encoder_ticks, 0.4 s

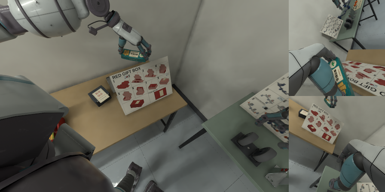R joints 68 88 -55 134 96 -54 -11, 462 -286 335, 0 1 -100, 57 82 0, 39, tips 21 17 153, 22 99 155, 8 54 93. L joints 95 86 -76 121 104 -56 -45, 552 360 371, 25 8 -97, -31 95 0, 119, tips 22 20 149, 30 -130 154, 6 -132 154. Torso joints 534. Base. Camera 133 38 720, 49 30 -82, 52 -85 0
2826,3047,1425,3577,3137,1438,1921,39,21,17,153,22,99,155,8,54,93,3125,3023,1178,3429,3237,1409,1534,119,22,20,149,30,-130,154,6,-132,154,534,0,0,2048

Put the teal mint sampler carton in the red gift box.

2826,3047,1425,3578,3136,1437,1923,40,21,17,153,22,99,155,9,55,93,3125,3025,1178,3430,3238,1409,1533,115,22,16,151,30,-127,155,6,-130,155,534,-3,2,2086
